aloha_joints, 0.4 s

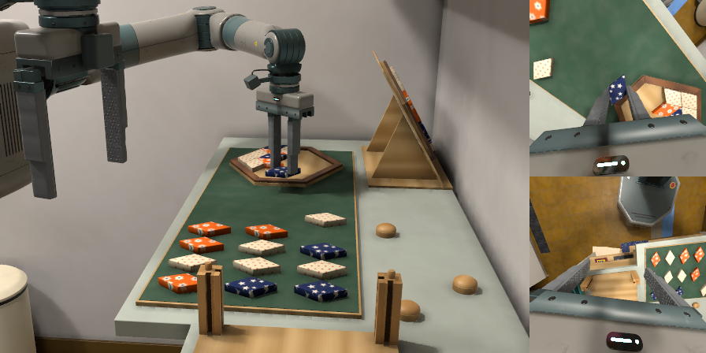R joints 120 46 -91 118 -62 98 -107, 474 -217 264, 0 0 -100, 0 100 0, 128. L joints 108 75 -107 116 -86 88 -73, 489 451 68, 0 0 -100, -91 41 0, 40. Torso joints 586. Base. Camera 940 -812 500, -35 88 -32, 93 37 0
[1.883, 1.307, -1.864, 2.030, -1.500, 1.538, -1.278, 0.31, 2.093, 0.808, -1.593, 2.053, -1.082, 1.712, -1.865, 1.00, 0.586, 0.000, 0.000, 0.000]

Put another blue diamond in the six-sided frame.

[1.887, 1.534, -1.832, 2.046, -1.537, 1.615, -1.356, 0.23, 2.092, 0.807, -1.594, 2.051, -1.084, 1.712, -1.866, 1.00, 0.586, 0.000, 0.000, 0.000]
